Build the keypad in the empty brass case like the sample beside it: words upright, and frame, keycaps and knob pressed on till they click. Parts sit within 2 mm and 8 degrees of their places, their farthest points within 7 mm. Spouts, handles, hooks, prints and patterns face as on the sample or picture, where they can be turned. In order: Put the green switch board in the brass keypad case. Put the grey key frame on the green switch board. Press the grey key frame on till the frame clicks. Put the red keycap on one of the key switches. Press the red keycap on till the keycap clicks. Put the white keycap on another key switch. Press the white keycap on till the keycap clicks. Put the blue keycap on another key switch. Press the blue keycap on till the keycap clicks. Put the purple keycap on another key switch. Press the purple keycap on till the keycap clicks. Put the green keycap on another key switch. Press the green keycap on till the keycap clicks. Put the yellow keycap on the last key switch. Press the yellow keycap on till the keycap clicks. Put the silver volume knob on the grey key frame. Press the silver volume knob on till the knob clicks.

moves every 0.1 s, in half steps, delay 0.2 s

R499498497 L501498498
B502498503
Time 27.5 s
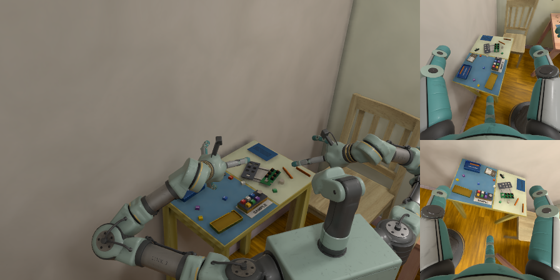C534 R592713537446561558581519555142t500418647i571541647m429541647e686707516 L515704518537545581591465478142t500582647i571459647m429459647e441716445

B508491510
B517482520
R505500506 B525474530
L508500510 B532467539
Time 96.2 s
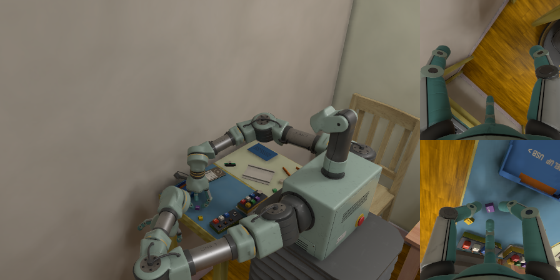C534 R494796571500600500578500562036t500474647i523513647m477513646e559714590 L462777501471595513588521542142t500582647i571459647m429459647e471721423

hold
R502506501500502500500t500506500i495497500m504498501
R502512501500504500500
R503514499t500506500m504497500
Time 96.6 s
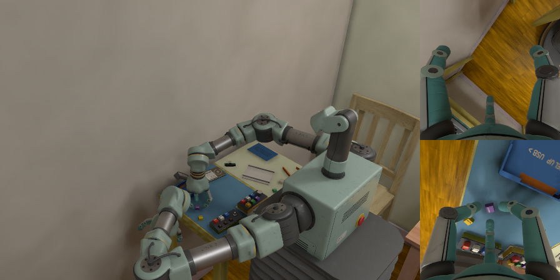C534 R494796571499600500578500562036t500474647i523513647m477513646e559714590 L462777501471595513588521542142t500582647i571459647m429459647e471721423

R503510499t500506500i495497500m505497500
Rt500506500i495497500m505497500
Rt500506500i495497500m505497500
Rt500506500i495497500m506497500
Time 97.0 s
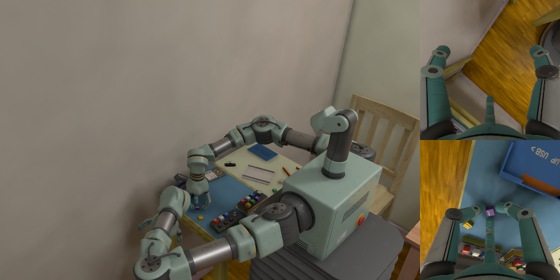C534 R494799571499600500579500561022t500483647i517510647m483510647e559716589 L462777501471595513588521542142t500582647i571459647m429459647e471721423

Rt500501499i497498499m501499499
Rt500504497i495497497m506496496
R503496499t500507496i492495495m509494495
R504484498501502503500t500506497i494497497m507495496
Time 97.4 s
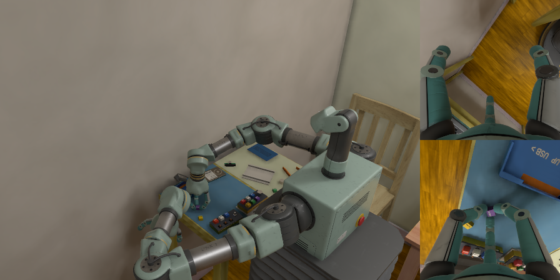C534 R494799571499600500579500561016t500485648i514508647m485509648e559716589 L462777501471595513588521542142t500582647i571459647m429459647e471721423

R507468497501508506500t500505498i496498498m506496497
R520456492503528517500e527476538
R532450485503550528500m505495497e546478558
R545458477500570536500e557490565
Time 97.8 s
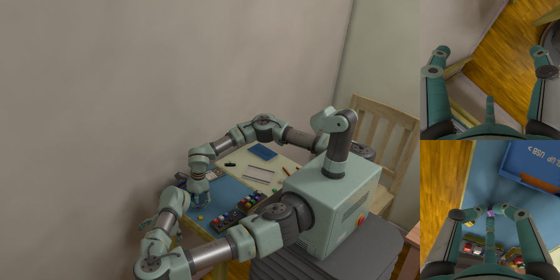C534 R494796571497600501581502558015t500486647i513507646m485509647e560715590 L462777501471595513588521542142t500582647i571459647m429459647e471721423

R547464474493580539500
R552478470486588539500
R556482468478598533500t500506498i495498498m506495497
R560484466470606526500t500507497i494497497m507494496
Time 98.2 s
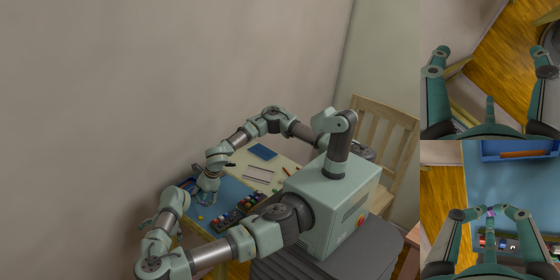C534 R500789568480598505595518526015t500486647i513507646m485509647e569711601 L462777501471595513588521542142t500582647i571459647m429459647e471721423

R561488464464610517500
R561492464460612509500
R560494466460612499500i494497497
R559498467462612489500
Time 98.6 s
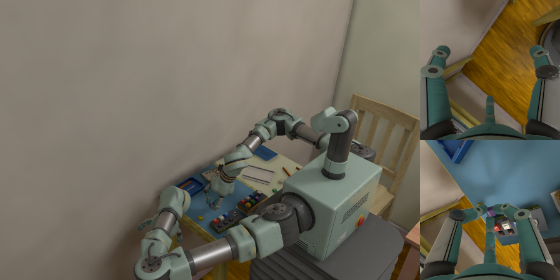C534 R511786561466594508582533454014t500486647i513507646m485509647e577718607 L462777501471595513588521542142t500582647i571459647m429459647e471722423

R557500466465610476500
R552504466472604466500
R544508472481592463500
R535512478489574466500
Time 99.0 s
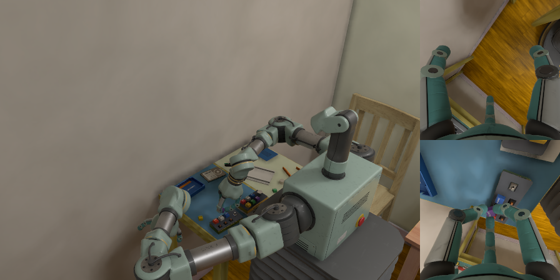C534 R521786555479598505532512406014t500486647i513507646m485509647e578727607 L462777501471595513588521542142t500582647i571459647m429459647e471722423

R525516485496548478500
R516516491498526489500t500506498i495498498m506494497
R508512498t500505498i496499499m505494498
hold
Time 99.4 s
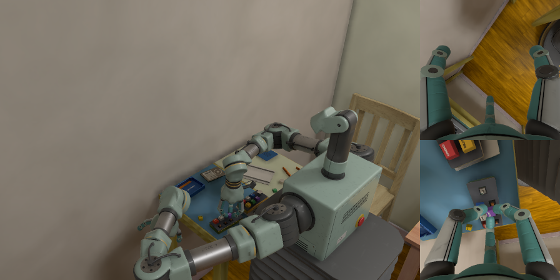C534 R527789551499600503491503400014t500486647i513507646m485509647e574731603 L462777501471595513588521542142t500582647i571459647m429459647e471722423

R502498501500500500500i496498498m506495497
hold
hold
R504498501
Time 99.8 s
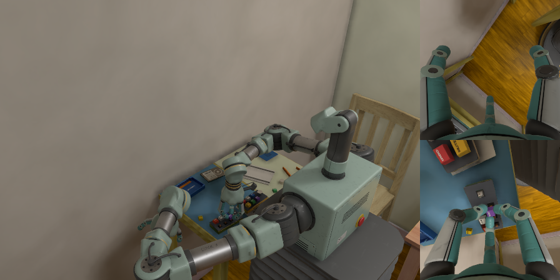C534 R528790551500600503489503401015t500486647i512508647m484508647e574733602 L462777501471595513588521542142t500582647i571459647m429459647e471722423

R504500501499498502500
R506502502499496502500
R506504502i497497498
R506506502
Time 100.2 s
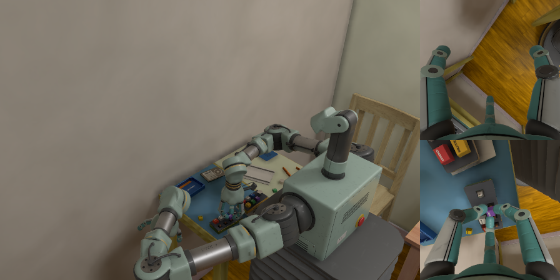C534 R528791551500600503489502401015t500486647i513508646m485509647e574733602 L462777501471595513588521542142t500582647i571459647m429459647e471722423

R504508501
R503508499
R503506499
R503504499
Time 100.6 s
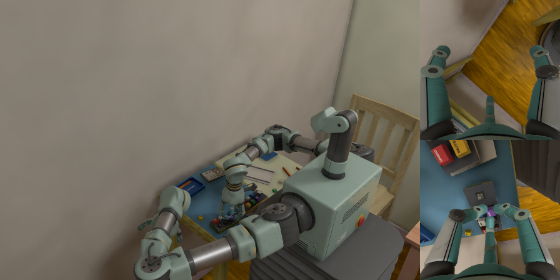C534 R528792551500600502490502400015t500486647i513507646m485509647e575734603 L462777501471595513588521542142t500582647i571459647m429459647e471722423

hold
hold
hold
Rt500503499i498499500m503497499
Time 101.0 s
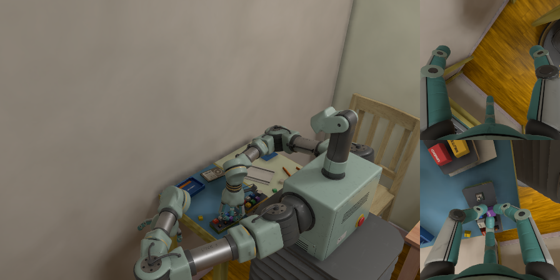C534 R528793551500600502490502400015t500486647i513507646m485509647e575735602 L462777501471595513588521542142t500582647i571459647m429459647e471722423

R500496500t500501500i499500500m501500500
R501492498t500498500i501501500m499501500
R501488496t500497500i502501500m497501500
R503480492t500496499i504502499m496501499
R502476489t500492500i507504500m493503500
